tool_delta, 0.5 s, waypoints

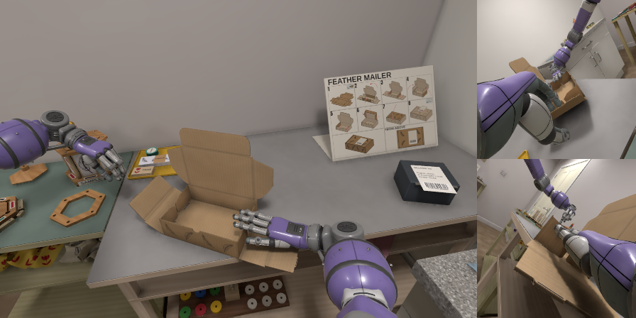R 20 577 414, -56 79 25, -74 -61 27, 30, tips 56 104 74, 27 145 95, 4 153 102, -17 145 97. L -401 433 570, 36 92 -14, -86 39 34, 42, tips 15 -18 125, 23 -75 125, 6 -75 125, -10 -41 66. Base. Camera 558, -4 57 82, 100 7 0

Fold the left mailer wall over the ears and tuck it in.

R500490511505502503484t500500500i503489510m500501499r492488511 L498501515502501500501t500500500i500500500m500500500r500500500 B500500500
